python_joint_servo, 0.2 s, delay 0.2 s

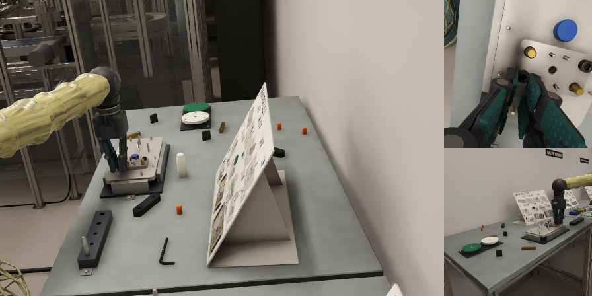R joints 113 78 64 127 -88 -85 -11, 557 -397 72, 1 0 -100, 85 -53 0, 12. Torso joints 614. Base. Camera 227 -1653 672, 42 80 -42, 86 -50 -8
arm.servo_j([1.980, 1.363, 1.124, 2.208, -1.535, -1.480, -0.186])
arm.gripper.move(0.012)
torso.move(0.614)
base.move(0.000, 0.000, 0.000)

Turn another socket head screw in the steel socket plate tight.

arm.servo_j([1.978, 1.358, 1.129, 2.236, -1.535, -1.478, 0.639])
arm.gripper.move(0.000)
torso.move(0.613)
